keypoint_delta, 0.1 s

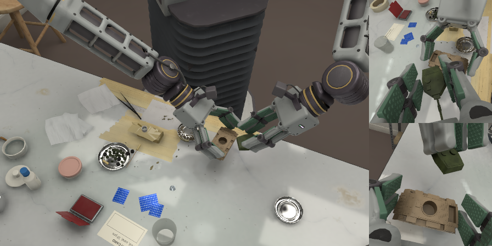R 105 729 478, 70 59 -41, -50 0 -87, 95. L 158 661 446, -71 71 -6, -10 -1 100, 38. Camera 815, 0 81 59, 100 0 0

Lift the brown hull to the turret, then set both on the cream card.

R489496480495499530531500524 L493492500510508505505508514
